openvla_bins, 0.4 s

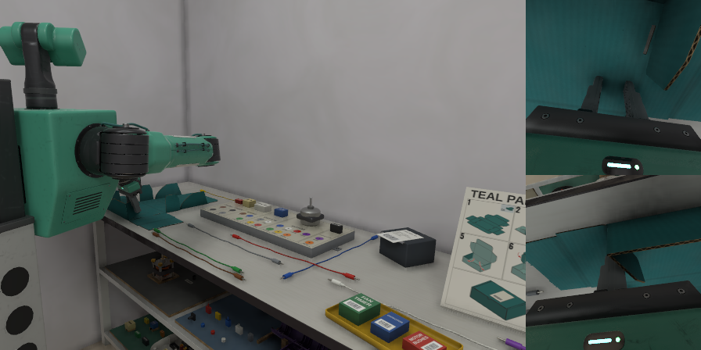R -498 136 1516, 21 90 39, -68 -15 71, 0. L -591 124 1715, -1 98 20, -69 -15 71, 32. Base. Camera 1254, 1 -98 -19

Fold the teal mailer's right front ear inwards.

102 130 139 128 128 128 0 128 128 128 128 128 128 74 128 128 128
